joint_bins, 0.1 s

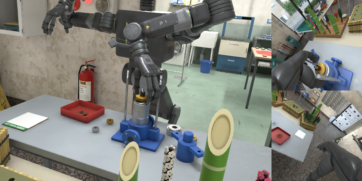R joints 115 96 -71 140 -86 91 -136, 292 -340 323, 0 0 -100, 100 0 0, 96, tips 15 -12 123, 21 106 124, 4 106 125, -13 107 122, -28 104 102. L joints 118 39 -122 113 75 -94 136, 460 251 174, 0 0 -100, -43 -90 0, 66, tips 15 -6 124, 24 -87 125, 7 -87 125, -10 -40 65, -22 -39 59. Torso joints 275. Base. Camera 1184 612 455, -83 -45 -31, -50 86 7

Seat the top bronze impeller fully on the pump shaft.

128 128 128 128 128 128 128 255 128 128 128 128 128 128 128 128 128 128 128 128 128 128 128 136 129 132 127 135 123 122 174 128 128 128 128 128 128 128 128 128 128 128 128 128 128 128 128 128 128 128
